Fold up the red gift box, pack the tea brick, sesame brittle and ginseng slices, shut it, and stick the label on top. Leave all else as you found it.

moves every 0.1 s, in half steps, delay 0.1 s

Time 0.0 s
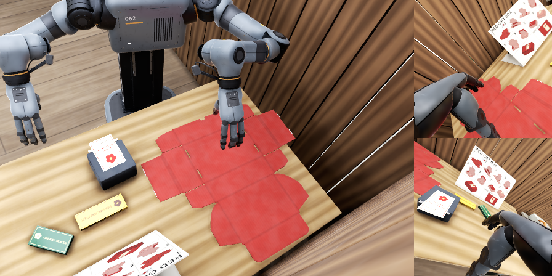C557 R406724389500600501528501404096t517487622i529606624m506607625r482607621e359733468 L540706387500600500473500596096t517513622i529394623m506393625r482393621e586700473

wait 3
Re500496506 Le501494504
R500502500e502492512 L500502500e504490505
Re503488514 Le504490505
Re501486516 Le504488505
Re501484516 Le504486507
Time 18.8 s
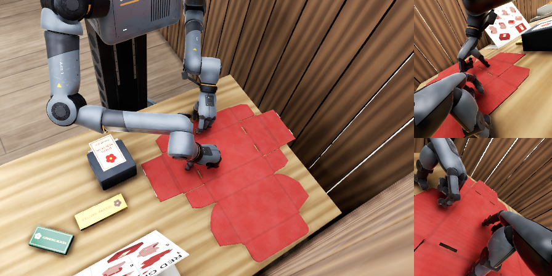C557 R536761387502600500593498537072t517485621i529604624m506544575r487540567e428713396 L527763425479595479474515595030t517486608i527423609m506456575r487460567e519724545

hold
L505498490t499498500
Rt503523505 L507494489t499497499
L507488489
L508482487
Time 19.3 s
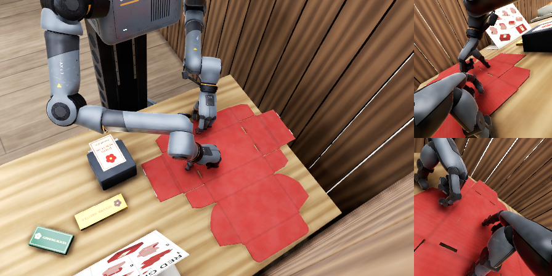C557 R536761387502600500593498537072t517486621i529604624m506544575r487540567e428713396 L527762424479595479474515595031t517487609i527423609m506456575r487460567e519724545

Rt503523505 L511476483t499496498
R496540499503498501500 L512470479
Rt503524505 L515466476t499495497
Rt503524505 L518464471t499494496
L513470477t499496498
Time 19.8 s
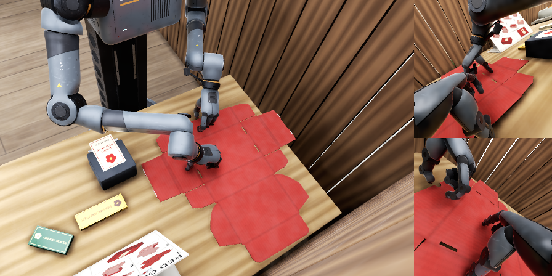C557 R536761386502600500593498537072t517486622i529604624m506544575r487540567e428713396 L529755422479595478474516595028t517484608i527423609m506456575r487460567e521725543

L496488506t500501500
L487504530t501503501
L502522537
Rt503525505 L524534532
Rt503524505 L535540528
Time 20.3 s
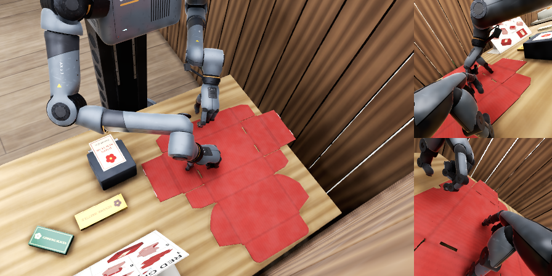C557 R536761386502600500593498537071t517486622i529604624m506544575r487540567e428713396 L530756428479595478474516595028t517485608i527423609m506456575r487460567e521722549

L541540528
Rt502523505 L556536529
L566528526
L551514508
Rt502522505 L526504489
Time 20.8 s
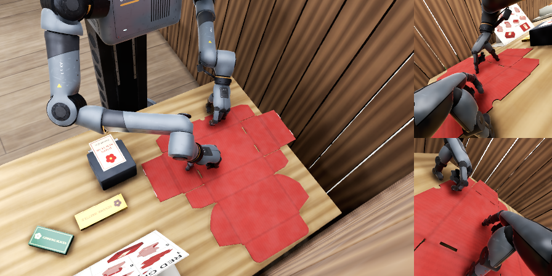C557 R536761386502600500593498537071t517486622i529604624m506544575r487540567e428713396 L543763435479595478474516595029t518485608i527423609m506456575r487460567e529716555

L513488481
L509476482
Rt502521505 L513470481
L517470475501498497500
L524468466504488488500
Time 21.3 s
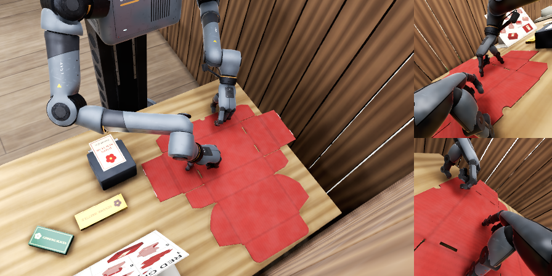C557 R536761386502600500593498537071t517486622i529604624m506544575r487540567e428713396 L545757431479595478474516595029t518485608i527423609m506456575r487460567e531717552

L529466456507480478500
L534472446511482475500
L536482439511490475500
L536492437508496480500
L536502439506498485500
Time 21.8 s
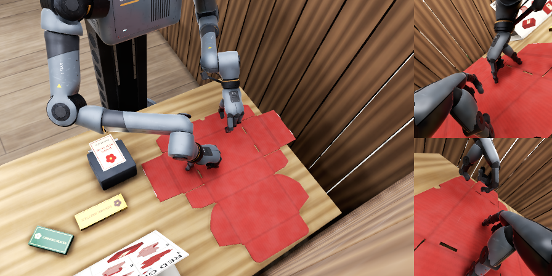C557 R536761386502600500593498537071t517486621i529604624m506544575r487540567e428713396 L554750418501599484466515593029t518485608i527423609m506456575r487460567e534726534

L532514445
L529520454
Rt501522505 L526514478
L525508498
L523504507
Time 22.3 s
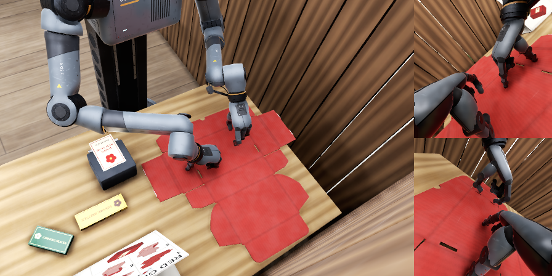C557 R536761386502600500593498537071t517486621i529604624m506544575r487540567e428713396 L561752410505599485466515593029t518485608i527423609m506456575r487460567e538727526

L519502513
L504492530
L489488548
L482494559
L480506558
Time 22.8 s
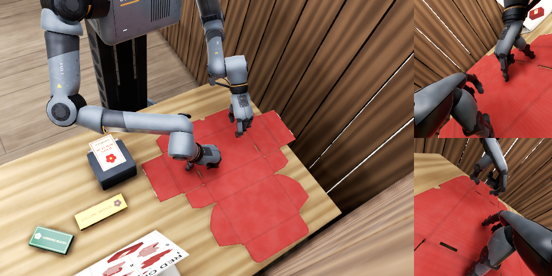C557 R536761386502600500593498537071t517486622i529604624m506544575r487540567e428713396 L561750419505599485466516593029t518485608i527423609m506456575r487460567e537725533

L479518549
L481526538
L490520520
Rt502522505
hold
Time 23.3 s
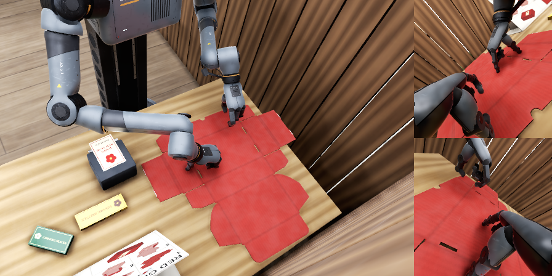C557 R536761386502600500593498537071t517486621i529604624m506544575r487540567e428713396 L556753430505599485466516593029t518485608i527423609m506456575r487460567e530722546

hold
hold
hold
L506504494
L508506491
hold
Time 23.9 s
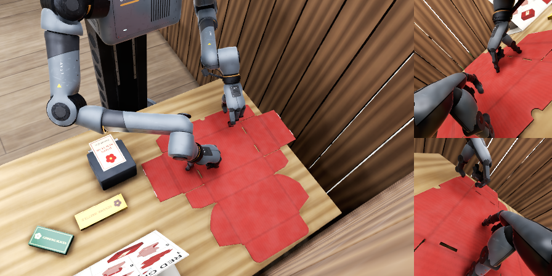C557 R536761386502600500593498537071t517486622i529604624m506544575r487540567e428713396 L556754429505599485466516593029t518485608i527423609m506456575r487460567e530722545

L504506494500500500500
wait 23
Rt502523505
hold
hold
L470504493499504509500
L435504490497508516500
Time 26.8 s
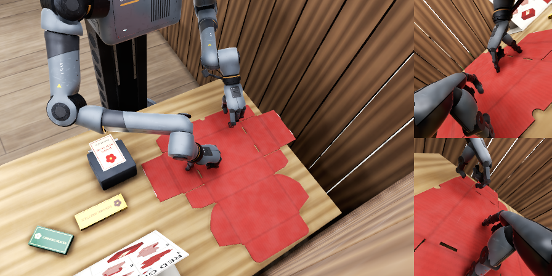C557 R536761386502600500593498537071t517486622i529604624m506544575r487540567e428713396 L556754429504599485466516593029t518485608i527423609m506456575r487460567e529722546

L421504491494510519500
L421506491494510521500
L423506490494510521500
Rt502522505 L427510491496510518500
L444532492497508516500
